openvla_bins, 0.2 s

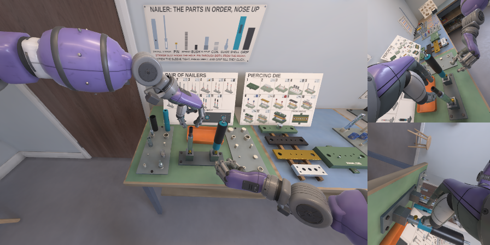R 146 147 450, -21 -36 91, -97 16 -17, 18, tips 15 24 124, 15 70 126, 6 44 74, -10 40 66. L 24 4 430, 4 74 67, -97 19 -15, 26, tips 15 -27 124, 24 -67 125, 6 -68 125, -10 -40 66. Base. Head 10 42. Camera 1295, 0 -74 -67

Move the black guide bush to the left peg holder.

128 128 128 128 128 128 47 128 128 128 128 128 128 128 128 128 128 128 128 130 138 136 128 128 128 68 128 128 128 128 128 128 128 128 128 128 128 128 128 128 128 128 128
